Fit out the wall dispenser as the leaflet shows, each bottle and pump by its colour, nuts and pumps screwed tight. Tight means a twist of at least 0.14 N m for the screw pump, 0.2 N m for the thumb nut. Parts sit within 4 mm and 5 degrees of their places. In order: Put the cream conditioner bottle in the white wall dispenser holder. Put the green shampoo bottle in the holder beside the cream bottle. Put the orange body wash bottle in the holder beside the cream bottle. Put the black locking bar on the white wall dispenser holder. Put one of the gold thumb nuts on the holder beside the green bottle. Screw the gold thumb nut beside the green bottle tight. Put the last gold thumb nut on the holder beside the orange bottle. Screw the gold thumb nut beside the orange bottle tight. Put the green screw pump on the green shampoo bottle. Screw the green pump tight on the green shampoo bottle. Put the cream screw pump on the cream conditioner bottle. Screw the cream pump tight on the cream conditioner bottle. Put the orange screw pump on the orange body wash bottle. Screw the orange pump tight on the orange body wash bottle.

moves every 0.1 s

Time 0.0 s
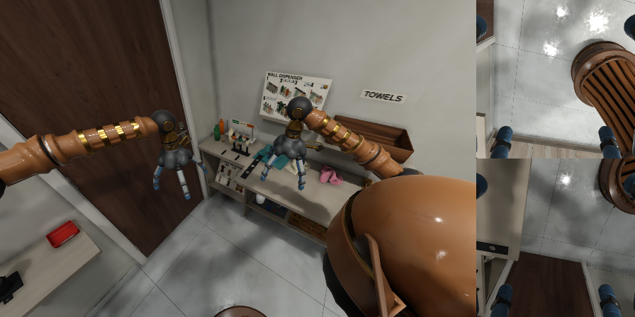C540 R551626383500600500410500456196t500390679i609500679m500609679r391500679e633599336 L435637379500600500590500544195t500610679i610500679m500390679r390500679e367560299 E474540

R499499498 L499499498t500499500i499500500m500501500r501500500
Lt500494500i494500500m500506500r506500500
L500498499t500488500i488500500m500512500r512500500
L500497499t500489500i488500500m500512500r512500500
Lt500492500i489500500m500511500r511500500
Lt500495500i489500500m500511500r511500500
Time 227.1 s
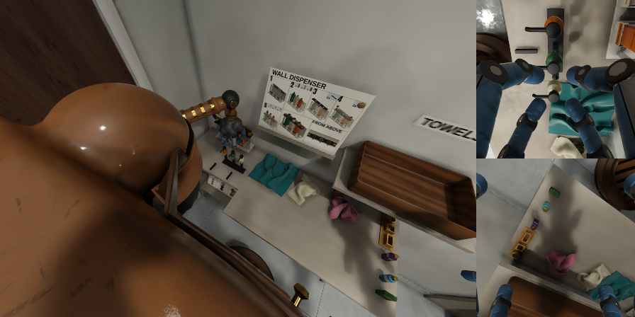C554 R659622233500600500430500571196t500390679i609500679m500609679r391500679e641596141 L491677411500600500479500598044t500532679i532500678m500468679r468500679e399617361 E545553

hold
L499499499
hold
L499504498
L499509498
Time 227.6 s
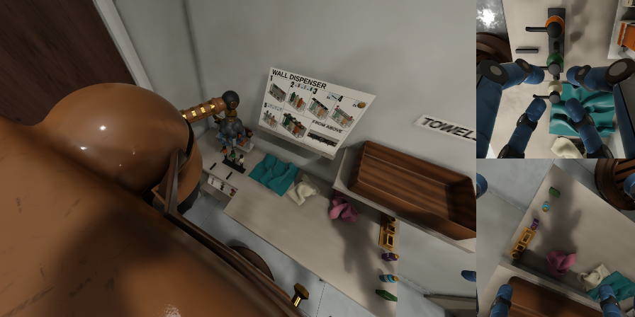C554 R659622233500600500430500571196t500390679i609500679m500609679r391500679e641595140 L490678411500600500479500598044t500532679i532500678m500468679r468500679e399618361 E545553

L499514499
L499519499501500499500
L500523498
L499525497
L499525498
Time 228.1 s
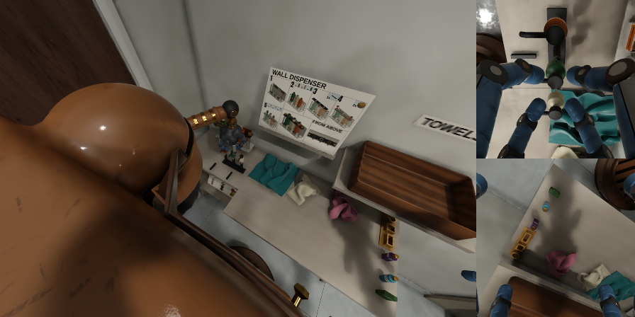C554 R659622233500600500430500571196t500390679i609500679m500609679r391500679e641595140 L490690411501600500479500598044t500532679i532500678m500468679r468500679e400623358 E545553

L499524499
L499520499501501500500
L500517499
L500514499
L499511499
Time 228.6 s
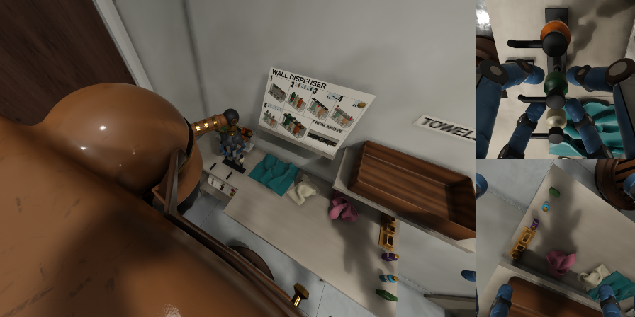C554 R659622233500600500430500571196t500390679i609500679m500609679r391500679e641595140 L491701411501600501480499598044t500532679i532500678m500468679r468500679e401627356 E545553

L499507500
L499504500
L499502499
hold
hold
hold
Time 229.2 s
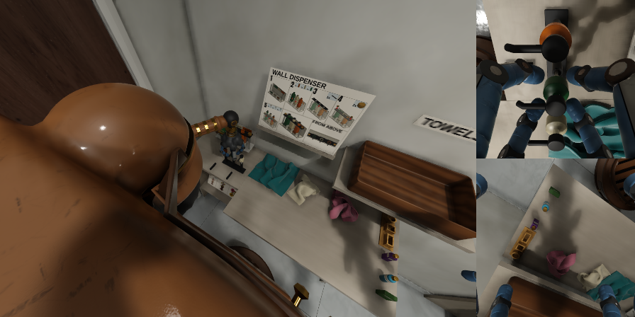C554 R659622233500600500430500571196t500390679i609500679m500609679r391500679e641595140 L490703411501600501480499598044t500532679i532500678m500468679r468500679e401628355 E545553

Le500495504
Le498486510
L500499500e497480513
Le497479513
Le498485509
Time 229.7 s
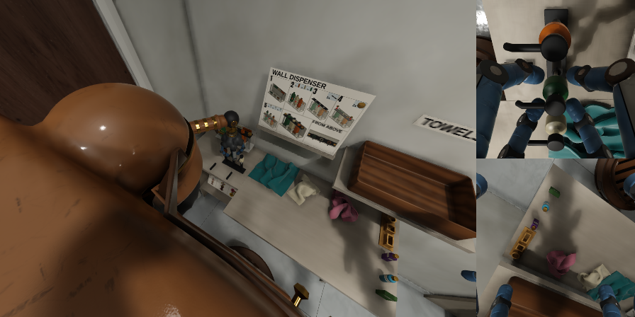C554 R659622233500600500430500571196t500390679i609500679m500609679r391500679e641595140 L490703411500600501480499598044t500532679i532500678m500468679r468500679e400621359 E545553

hold
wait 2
Lt500496500i496500500m500504500r504500500
Lt500491500i491500500m500510500r510500500
Lt500489500i489500500m500511500r511500500
Lt500497499i495500498m500505498r505500498
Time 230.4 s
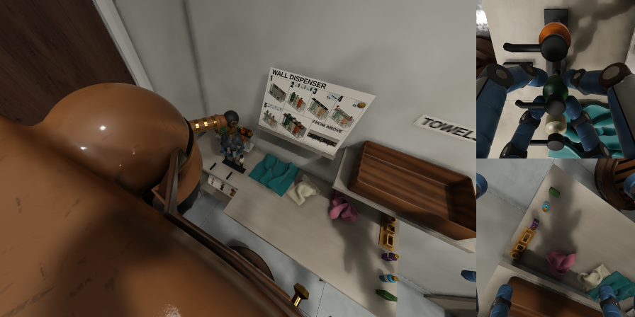C554 R659622233500600500430500571196t500390679i609500679m500609679r391500679e641596140 L491703411501600501480499598030t500524679i525500679m500475679r475500679e399619360 E545553

Lt500493496i489500495m500511494r511500494
L499500499t500488493i483500490m500519489r518500489
L499499499t500487493i482500490m500519490r519500490
L499496499t500491495i487500493m500514493r513500493
L499490499t500492496i489500494m500512494r512500494
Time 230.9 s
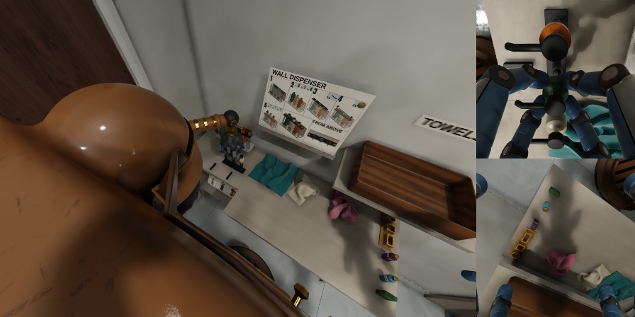C554 R659622233500600500430500571196t500390679i609500679m500609679r391500679e641596140 L490702411501600501480499598027t500523678i523500678m500476678r477500678e399619360 E545553

L499483499
L499475499
L500467499
L499462500499498500500i488500494m500513493r513500494
L499462502499495500500t500490495i486500493m500515492r515500493
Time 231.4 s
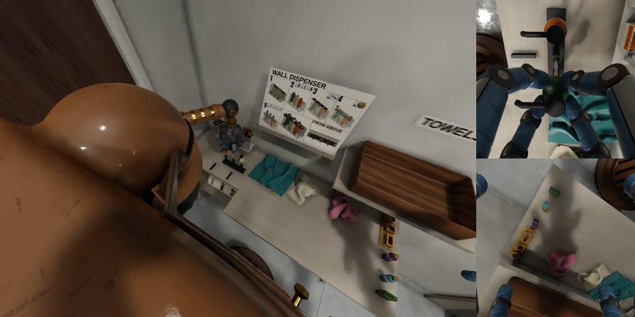C554 R659622233500600500430500571196t500390679i609500679m500609679r391500679e641596140 L490685411501600501478499597027t500523678i524500677m500477678r477500678e397613362 E545553

L498466504500493500500t500489494i484500491m500517491r517500491
L497472506500490500500t500488494i483500491m500518491r518500491
L497478508499486499500e502492506
L497485511499484500500
L496489512500483500500
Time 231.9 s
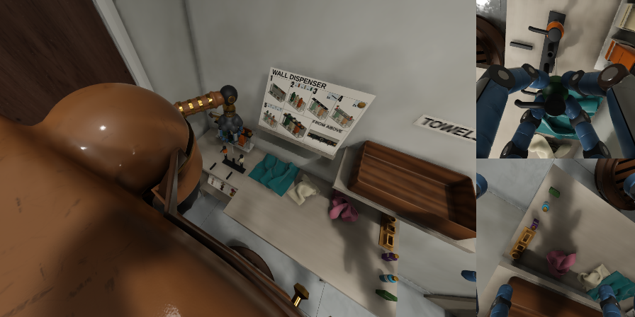C554 R659622233500600500430500571196t500390679i609500679m500609679r391500679e641595140 L489673416501600501455500589027t500523678i523500677m500477678r477500678e397608365 E545553

L496491512500482500500
L495491512500481500500
L496491511500481500500
L496491511500481500500
L496491512500482500500
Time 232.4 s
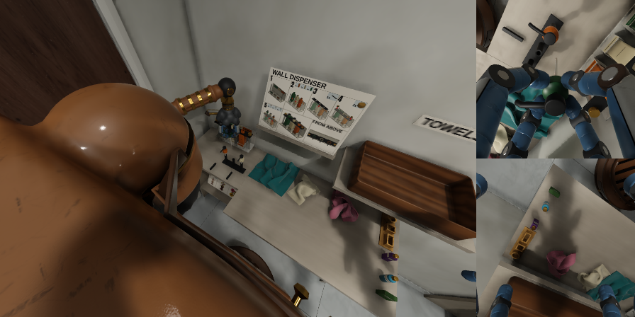C554 R659622233500600500430500571196t500390679i609500679m500609679r391500679e641595140 L487668423501600501426500567027t500523678i523500677m500477678r477500678e399609366 E545553

L497491512500482500500
L496492511500482500500
L496492510500482500500e504498504
L496493510500481500500e504496505
L497493510501481500500e505499504
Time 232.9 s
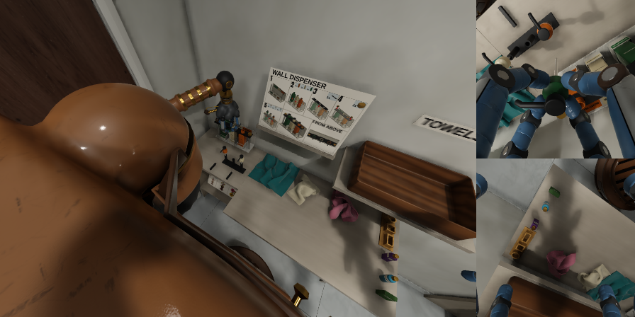C554 R659622233500600500430500571196t500390679i609500679m500609679r391500679e641595140 L485664429501600500407501537027t500523678i523500677m500477678r477500678e401608368 E545553

L497494509501482500500
L496494509500482500500
L496494509500482500500e503491507
L497494509500482500500e499482508
L496493509500482500500e502487507
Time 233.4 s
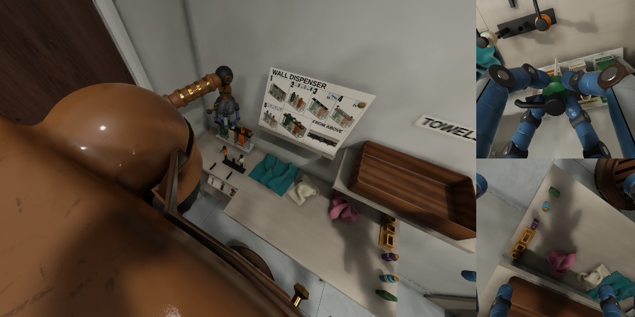C554 R659622233500600500430500571196t500390679i609500679m500609679r391500679e641596140 L484661435500600501400500502027t500523678i523500677m500477678r477500678e402605370 E545553

L496493509500481500500e505496505
L497494509500481500500e506501504
L497494509500482500500e506501504
L496494510500482500500e506500504
L496494510500482500500e506500504
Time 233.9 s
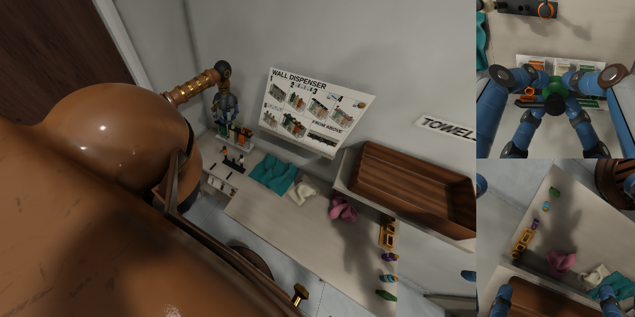C554 R659623233500600500430500571196t500390679i609500679m500609679r391500679e641596140 L482658441500600500406500467027t500523678i523500677m500477678r477500678e404605372 E545553

L496495510501482500500e506501504
L496495510501481500500t500487493m499517491r517501491e506499505
L496495511500481500500
L496495511500482500500e506494506
L496495511500482500500e502485507
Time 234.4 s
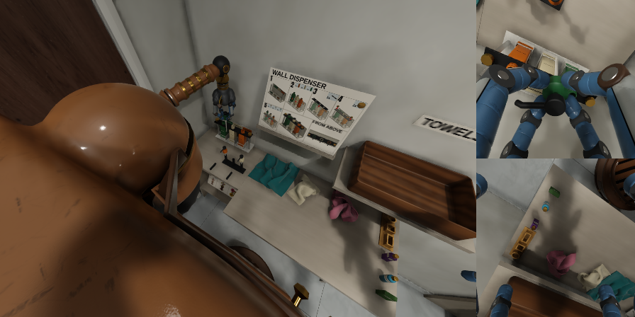C554 R659622233500600500430500571196t500390679i609500679m500609679r391500679e641596140 L480656447500600500424500435027t500523678i523500677m500477678r477500678e406604374 E545553

L496495512500482500500e502485507
L495495512501482500500e505493506
L496495511501482499500e507499505
L496496511500481499500e508500505
L495496512500481500500e509499506
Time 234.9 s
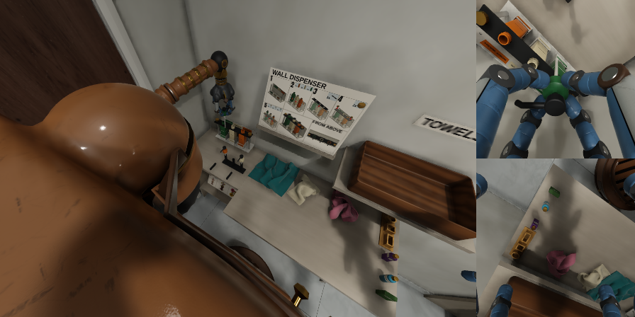C554 R659622233500600500430500571196t500390679i609500679m500609679r391500679e641596140 L478654454501600500452500413027t500523678i523500677m500477678r477500678e408599377 E545553

L495496513501482500500e509497507
L495497514501482500500
L495498515500482500500
L494499516500482500500
L494500517501481500500
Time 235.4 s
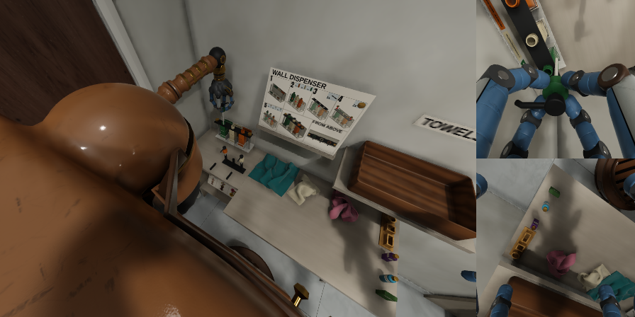C554 R659622233500600500430500571196t500390679i609500679m500609679r391500679e641596140 L475654463501600500485500401027t500523678i523500677m500477678r477500678e413599379 E545553

L494500517501481500500
L493500517501483500500e511494508
L494500515501484500500
L495500512501486500500
L496500509500490500500
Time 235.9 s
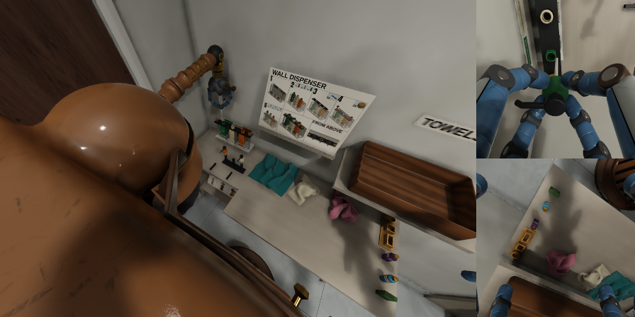C554 R659622233500600500430500571196t500390679i609500679m500609679r391500679e641596140 L472655472501600500516500401027t500523678i523500677m500477678r477500678e418597382 E545553

L498499506500493500500
L499498503501496500500
hold
L499499499
L499499499
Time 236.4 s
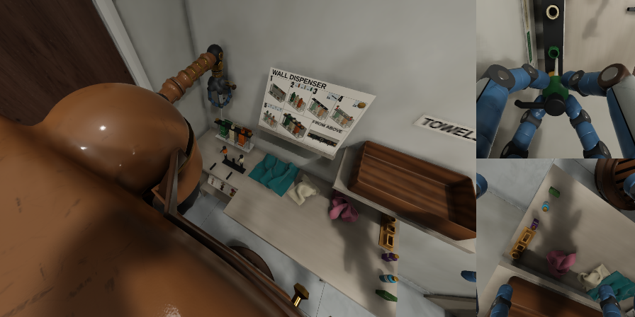C554 R659622233500600500430500571196t500390679i609500679m500609679r391500679e641596140 L471655474501600500521500402027t500523678i523500677m500477678r477500678e419597383 E545553

hold
L500499499
L501501499
L502503500
L503507500501499500500
L502511500
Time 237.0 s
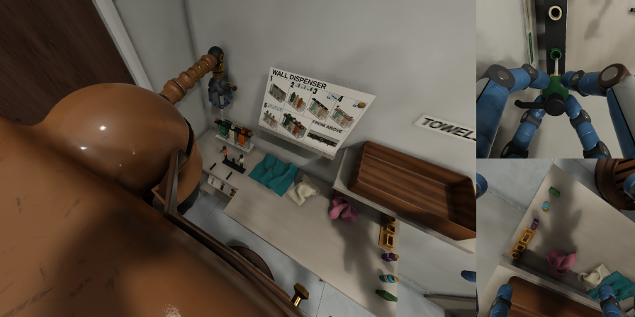C554 R659622233500600500430500571196t500390679i609500679m500609679r391500679e641596140 L472657475501600501521501402027t500523678i523500677m500477678r477500678e420598383 E545553

L501516499
L500521499
L499526499e503510497
L499528499501500499500e503511498
L499528498e504514497
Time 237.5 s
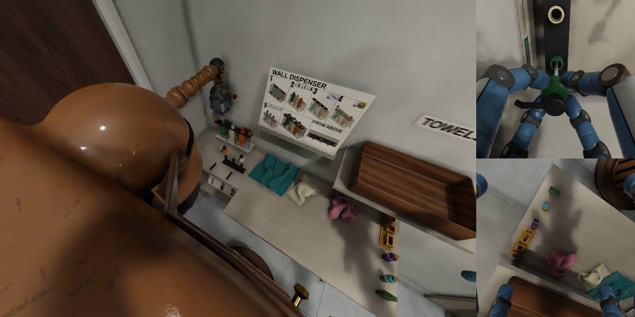C554 R659622233500600500430500571196t500390679i609500679m500609679r391500679e641595140 L472671475502600501521501402027t500523678i523500677m500477678r477500678e422603382 E545553

L499524498501500499500e504513497
L499516499i484501492r517500491e504508498
L499510498e503505499
hold
hold
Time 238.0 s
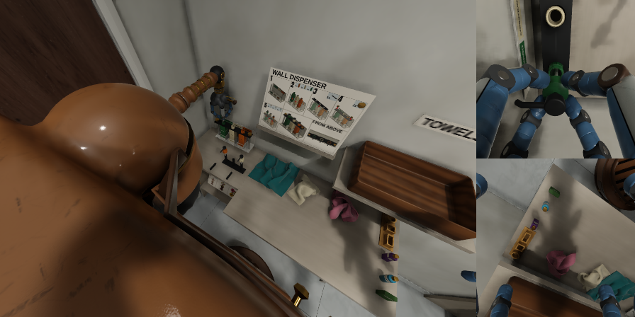C554 R659622233500600500430500571196t500390679i609500679m500609679r391500679e641596140 L472678475502600502521501402027t500523678i523500677m500477678r477500678e422608380 E545553

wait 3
L500499499
hold
hold
L500502498501500499500
L500506497503500498500
L499511496505500497500
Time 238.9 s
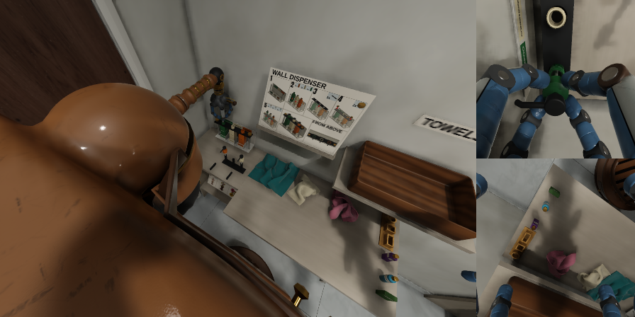C554 R659622233500600500430500571196t500390679i609500679m500609679r391500679e641596140 L472680475504600505521504402027t500523678i523500677m500477678r477500678e421609379 E545553

L499513496506500496500
L499512496505500496500
L499509497503500497500
L499505498
L500504498
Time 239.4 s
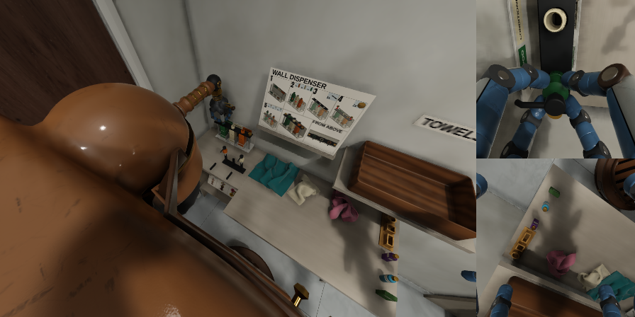C554 R659622233500600500430500571196t500390679i609500679m500609679r391500679e641596140 L472686474509599511522509403027t500523678i523500677m500477678r477500678e417616374 E545553

L501502499
L501501500
L500499501
L500499501
L501499501
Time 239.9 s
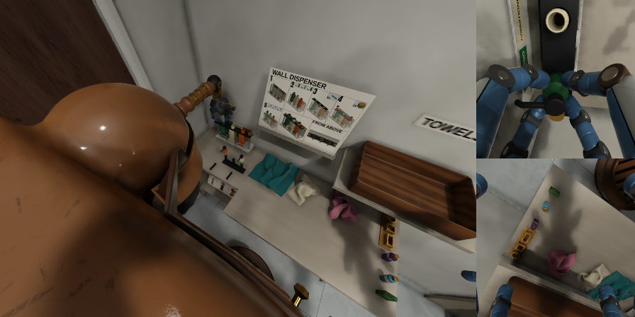C554 R659622233500600500430500571196t500390679i609500679m500609679r391500679e641596140 L473687475509599511522509403027t500523678i523500677m500477678r477500678e418616374 E545553

L501499501
L501499501499500501500
L501499501498500502500
L501500500496500503500
L501500499496500503500
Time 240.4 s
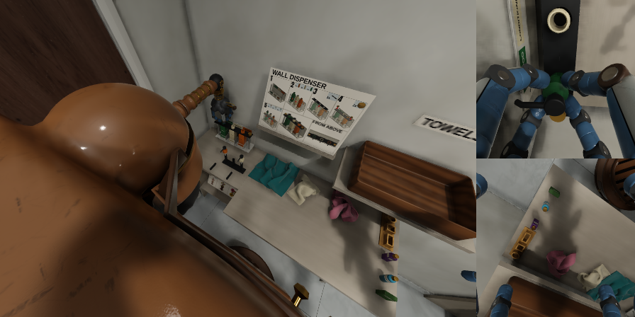C554 R659622233500600500430500571196t500390679i609500679m500609679r391500679e641596140 L473687475506600506522505402027t500523678i523500677m500477678r477500678e421614377 E545553

L500500498496500503500
L498501497497500502500
L498502497
L499503498
hold
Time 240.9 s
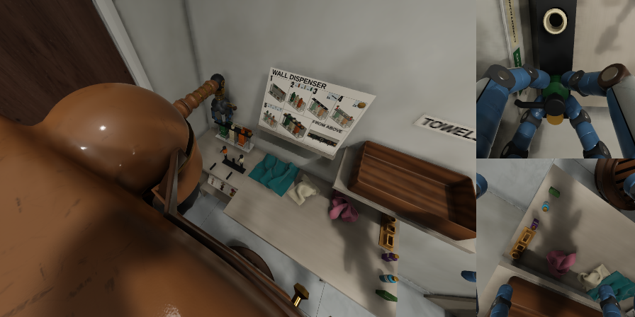C554 R659622233500600500430500571196t500390679i609500679m500609679r391500679e641596140 L473689475503600503521502402027t500523678i523500677m500477678r477500678e424613379 E545553

L500500498t500486492i484500492
Le503495503
Lt500491495i490500496m499511495r511500495
hold
Lr510501495
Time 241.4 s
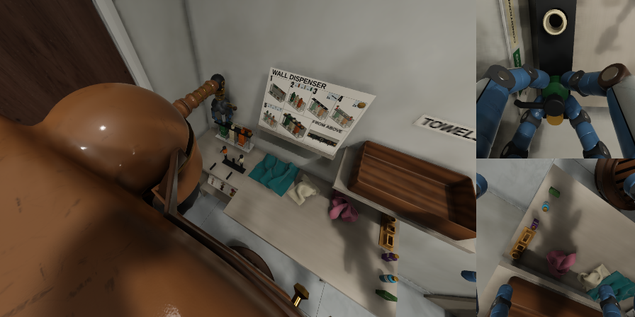C554 R659622233500600500430500571196t500390679i609500679m500609679r391500679e641596140 L473689475503600503521502402027t500523677i524500678m500476678r477500678e424613379 E545553

L499500499503500499500i489501495m500512494r511501495
L498500499506500497500i490501495r510501495
L497500498507500496500
L498500498507502496500t500490495i489501494m500513493r512500494
L499499499506511498500i488500494e490503493
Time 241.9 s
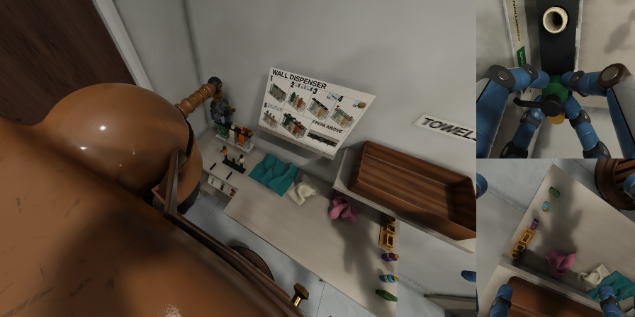C554 R659622233500600500430500571196t500390679i609500679m500609679r391500679e641596140 L472689475509599513518511402027t500522677i524500678m500476678r477499678e418617374 E545553

L500499499504522502500m499514493
L500499500504535505500i488501494r511501495
L500499499504544506500e496489504
L499499499505547506500e493482506
L499499499505547506500t500492496m501514492
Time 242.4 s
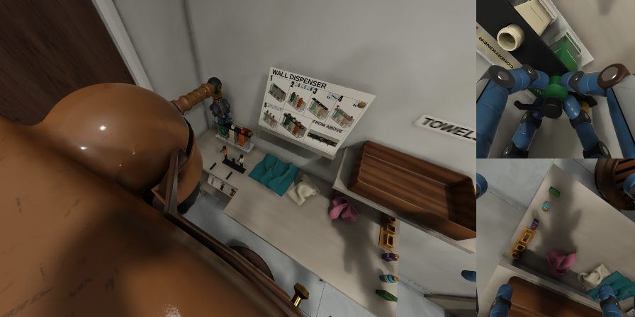C554 R659622233500600500430500571196t500390679i609500679m500609679r391500679e641596140 L472689475509599514446516418027t500522677i523499678m499475679r476500678e414612375 E545553

L499499499504546506500e498486505
L500499499504546506500
L500498500505546506500
L500499499505546506500i490502495r513500493e499491503
L499498499505546506500
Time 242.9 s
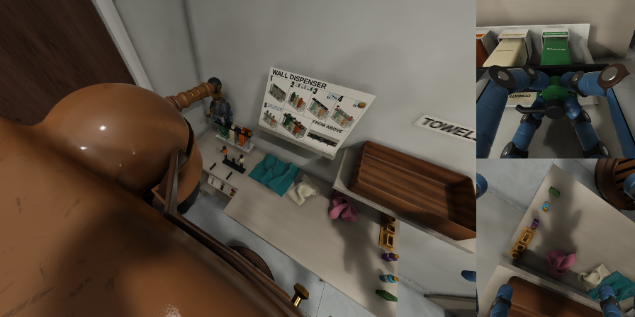C554 R659622233500600500430500571196t500390679i609500679m500609679r391500679e641596140 L472689475509599514401510492027t500522677i522499677m499476678r476500679e412606376 E545553

L499498499505546506500
L500499499505546506500t500492496i491502497r514499493e500491504
L500499499505546506500
L500498499505546506500
L500498499505546506500e501492503
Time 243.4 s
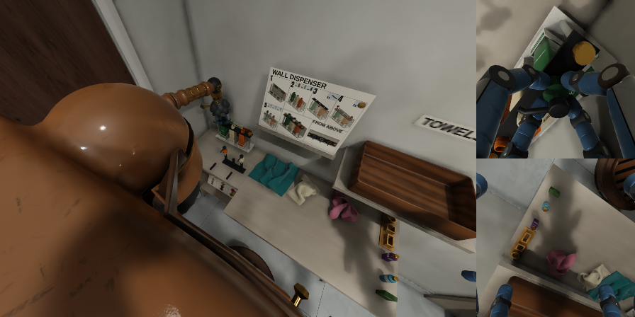C554 R659622233500600500430500571196t500390679i609500679m500609679r391500679e641595140 L473689475509599513431497572027t500523678i522500677m499476677r476500679e412601378 E545553

L500498499505546506500i492501496m502513494
L499498499506546506500
L500499498505547506500e500491503
L500499499505542506500e502485507
L499498500504533504500m501511495
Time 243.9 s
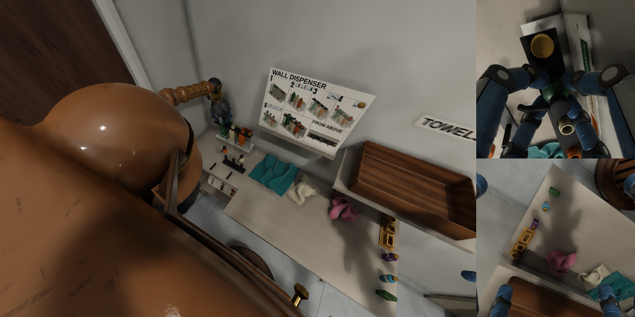C554 R659622233500600500430500571196t500390679i609500679m500609679r391500679e641596140 L473689475509599514508486599027t500524678i523500677m499477677r476500679e411595379 E545553

L499498499503521502500
L499498499502509501500
Lt500491495i493501497m501508497r511498494
Lt500493496i495501498m501506498r509498495
Li494501498
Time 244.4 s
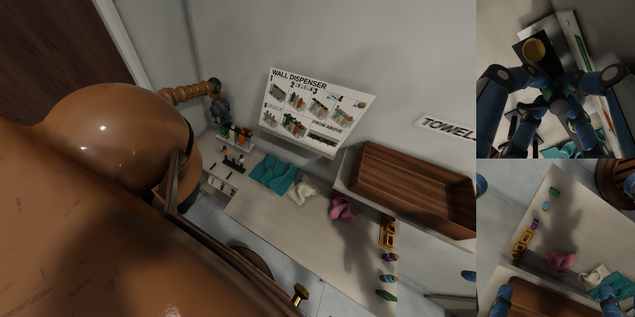C554 R659622233500600500430500571196t500390679i609500679m500609679r391500679e641596140 L472689475509599514522484596027t500524678i524501678m500477677r477500678e411595379 E545553

Lt500496498i497500499m500504499r505499498
L500497498502500499500t500499500i499500500m499500500r500501500
L499489498503500498500t500501500i500500499m499499500r499500500
L499477498503500498500t500501500i501500500m500499500r498500500
L500470498503500498500t500502499i502500499m500498499e491485499
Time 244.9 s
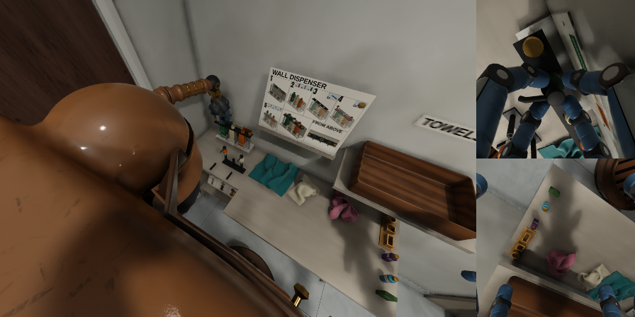C554 R659622233500600500430500571196t500390679i609500679m500609679r391500679e641596140 L472682475511598518521480596030t500525678i525501678m500476678r475500679e407593377 E545553

L500471498t500504500i503500500m500497500r496500500
L500478499499495499500i503500501m500496501r496500500
L500490499498485497500i503499501
L500498499497473495500m500497501
L500500499495463493500t500501501e503506500
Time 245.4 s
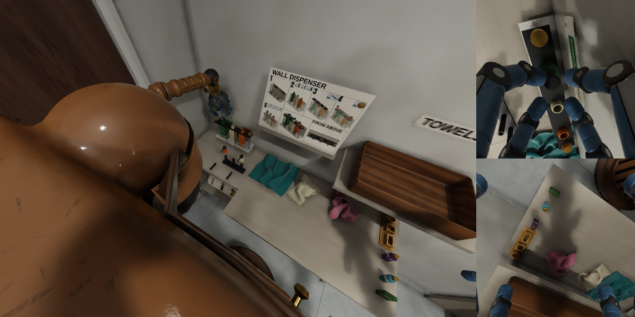C554 R659622233500600500430500571196t500390679i609500679m500609679r391500679e641596140 L472675475512598518490483598038t500529678i529500678m500471678r471500679e405590377 E545553

L500499499494457492500
L500499498495455492500e503507500
L500499498495455492500
L500498498495455491500e502506500
L499499499495455491500
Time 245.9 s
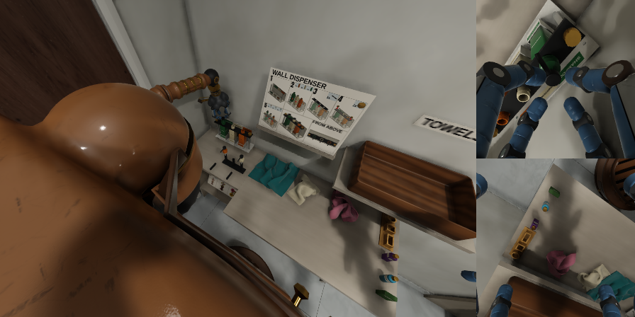C554 R659622233500600500430500571196t500390679i609500679m500609679r391500679e641596140 L472675475512598519417499556040t500530679i529500678m500470678r471500679e405593376 E545553

L499499499494455492500
L500499499494455492500e505507501
L500499499495455492500
L500499499495455491500e503509499
L500499498494455491500
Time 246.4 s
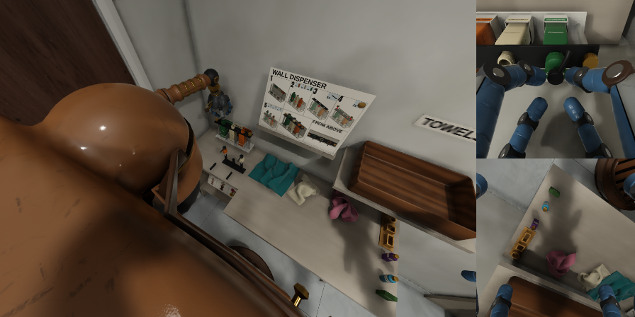C554 R659622233500600500430500571196t500390679i609500679m500609679r391500679e641595140 L472676475512598518405517472040t500530679i529500678m500470678r471500679e406598375 E545553

L499498498494454491500e504508500
L500499499494453491500
L500499499494452492500
L500499498494453492500e506510500
L500499499495455492500
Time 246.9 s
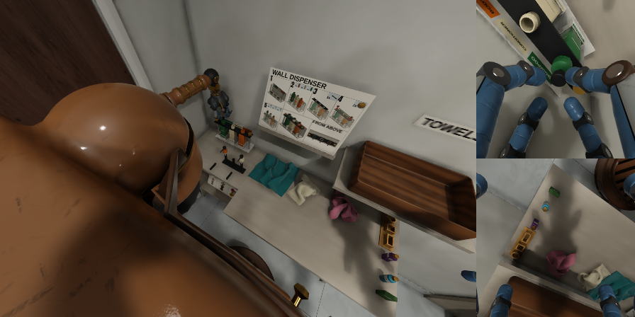C554 R659622233500600500430500571196t500390679i609500679m500609679r391500679e641596140 L472675475512598518467521408040t500530679i529500678m500470678r471500679e407604374 E545553

L499499499496463493500e504508499
L500500498497473495500
L500505499499486498500
L501513499500496499500
L500522499
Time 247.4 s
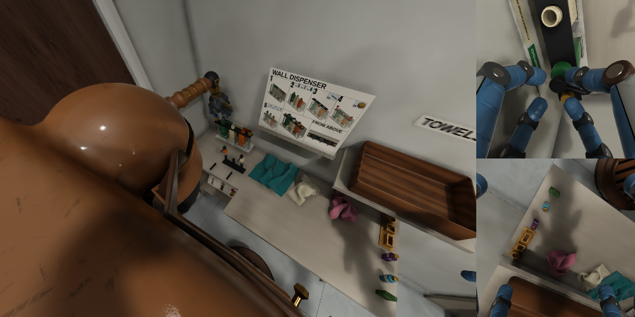C554 R659622233500600500430500571196t500390679i609500679m500609679r391500679e641596140 L473680475512598518502518402040t500530679i529500678m500470678r471500679e409608373 E545553

L499527499e506510499
L500524498
L500516498
L499507498
hold
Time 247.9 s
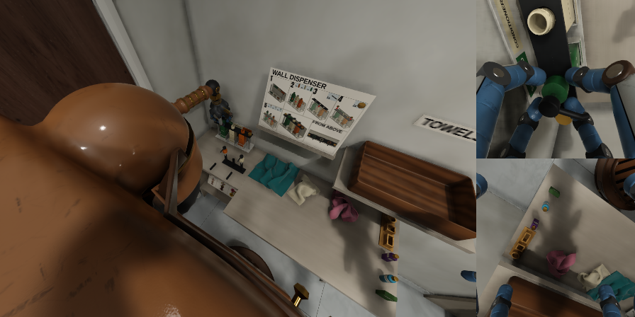C554 R659622233500600500430500571196t500390679i609500679m500609679r391500679e641596140 L472690475512598518501518402040t500530679i529500678m500470678r471500679e411613372 E545553

L500498499
hold
L500499499
hold
L500499499499499500500t500494499i496500500m500505500r505500500
L500499499498498501500m500509500
L500500500497498502500t500495500i496500500m500504500r505500500
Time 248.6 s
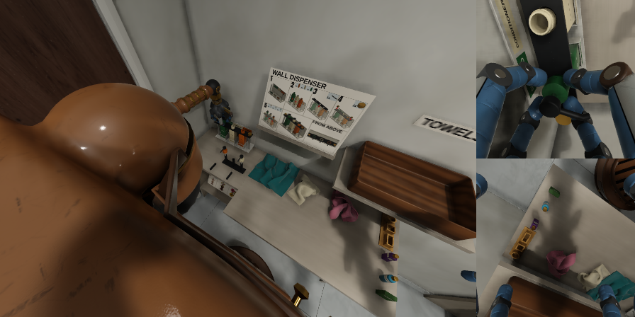C554 R659622233500600500430500571196t500390679i609500679m500609679r391500679e641596140 L473690475511598517503517401032t500525679i527500679m500474679r474500679e412613373 E545553

L499500500497497502500t500501500i496500500m501500500r505500500
L500500499498503502500t500499500i500501500m500502499r501500500
L500500499500514503500t500496498i495500497m500508497r506500497
L499500499502527504500t500491496i489500494m500513494r511500494e501493504
L499500499504538505500t500491495i487500493m500515493r513499493
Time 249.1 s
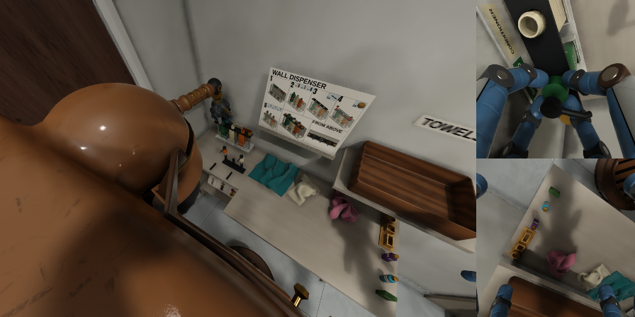C554 R659622233500600500430500571196t500390679i609500679m500609679r391500679e641596140 L472690475509599513482515403029t500524678i525499678m499476679r476501679e414610375 E545553

L499499499504545506500t500490495i487501494m501515493r513499493e499489504
L499499499504546506500t500491496
L500499499504546506500
L499498499505546507500r514498493e500490504
L499498499505546507500
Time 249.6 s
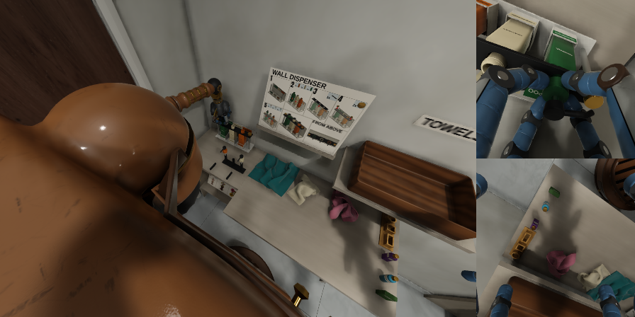C554 R659622233500600500430500571196t500390679i609500679m500609679r391500679e641596140 L472690475509599513413514453028t500524678i523499677m498476679r476501679e412605377 E545553

L499499499505546506500
L500499499505547506500i490502496m503515493r515498492e501491505
L499498499505547507500
L500498499505546507500
L500499499505546506500e501493503
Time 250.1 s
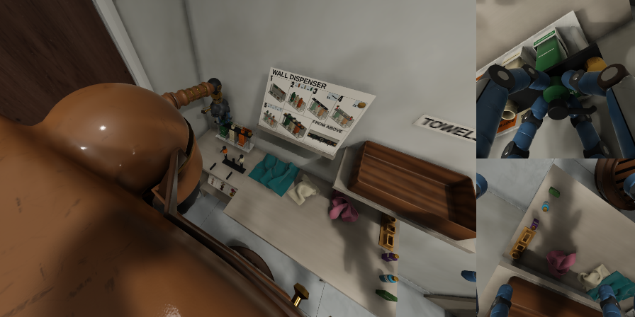C554 R659622233500600500430500571196t500390679i609500679m500609679r391500679e641595140 L472690475509599513408503540027t500524679i523500677m498477678r476501679e412600378 E545553

L499499500505546506500
L499498500505546506500t500490495i491502497m504513494r516496492
L500499499506546506500e501493504
L500499499506546506500
L500498499505546506500
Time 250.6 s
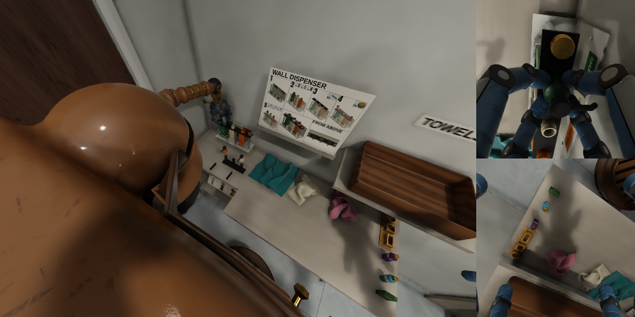C554 R659622233500600500430500571196t500390679i609500679m500609679r391500679e641595140 L472690475509599513474490596027t500525679i524501678m500478678r476501679e412596379 E545553

L500499499505540505500t500489494m502511495
L500499500504530504500e501496501
L500498499503518502500i489500495r514497492
hold
L500499499
